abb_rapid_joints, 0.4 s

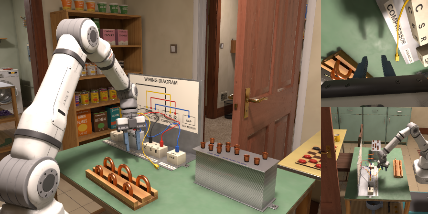R joints -27 31 100 -12 65 -31, 512 186 893, -14 -28 -95, 90 -43 0, 32. Torso joints 423. Base. Camera -118 -631 1296, 67 70 -23, 72 -69 -1
MoveAbsJ [-27.4,30.9,99.8,-12.1,64.7,-30.5], vmax, fine, tool0;
g_MoveTo 32.2;
Set_torso [423.2];
Set_base [0.0,0.0,0.0];

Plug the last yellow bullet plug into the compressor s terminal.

MoveAbsJ [-26.8,32.8,99.7,-25.4,68.6,-38.7], vmax, fine, tool0;
Set_base [-0.1,0.0,0.0];
